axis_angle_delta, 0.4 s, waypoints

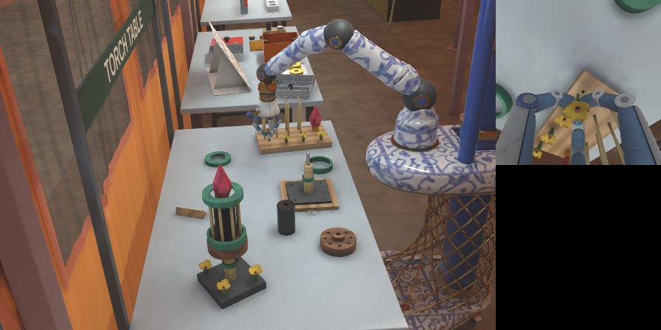R 556 -206 76, 1 -1 -100, 18 -98 1, 8, tips 0 -14 132, 10 5 133, -10 5 133. Base. Camera 618 1647 985, 1 -87 -49, -100 2 -6

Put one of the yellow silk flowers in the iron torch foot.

position: 0.6 13.9 0.1; rotation: -0.01 0.01 1.00 24.9; gripper: 0.0; thumb: 0.0 0.1 0.0; index: -0.5 -0.3 -0.3; middle: 0.5 -0.2 -0.3
base: 0.0 0.0 0.0
